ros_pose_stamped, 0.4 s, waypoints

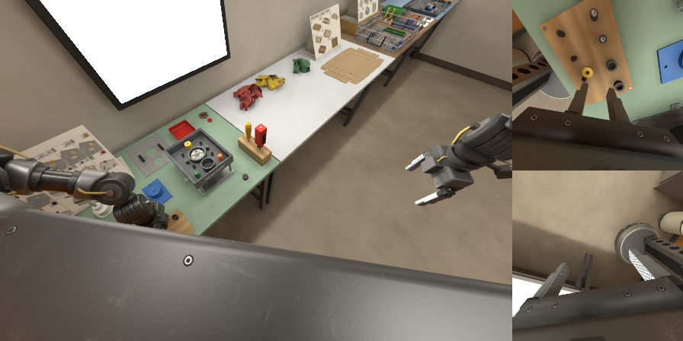R 419 -440 1128, 0 0 -100, -100 6 0, 110. L 223 388 902, 0 1 -100, 95 30 0, 35. Base. Camera 117 10 1595, 51 7 -86, 15 -99 0
right_pose: {position: {x: 0.4191, y: -0.4396, z: 1.1280}, orientation: {x: 0.684, y: -0.729, z: -0.001, w: 0.002}}
right_gripper: {position: 0.1100}
left_pose: {position: {x: 0.2232, y: 0.3877, z: 0.9018}, orientation: {x: -0.592, y: -0.806, z: -0.003, w: 0.001}}
left_gripper: {position: 0.0347}
base: {forward: 0.0000, left: 0.0000, turn_left: 0.000}

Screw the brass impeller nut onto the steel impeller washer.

right_pose: {position: {x: 0.4194, y: -0.4399, z: 1.1275}, orientation: {x: 0.684, y: -0.729, z: -0.001, w: 0.002}}
left_pose: {position: {x: 0.1960, y: 0.3904, z: 0.8665}, orientation: {x: -0.626, y: -0.780, z: -0.001, w: -0.002}}
base: {forward: 0.0000, left: 0.0001, turn_left: 0.000}
